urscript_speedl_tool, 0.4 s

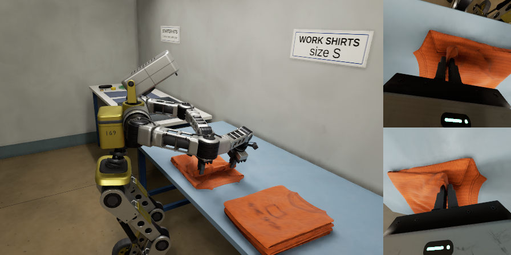R 217 662 1274, -19 93 32, 42 37 -83, 5. L 58 661 1200, -6 99 12, -46 -13 88, 8. Base. Camera 724, 1 34 94, 100 -2 0

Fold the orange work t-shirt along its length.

speedl(in_tool([0.003, 0.021, 0.018, -0.15, 0.01, -0.01]), a=5) # right
rq_move(245) # right
speedl(in_tool([-0.001, -0.016, 0.024, 0.12, 0.00, 0.00]), a=5) # left
rq_move(237) # left
set_base([0.000, 0.000, 0.000])
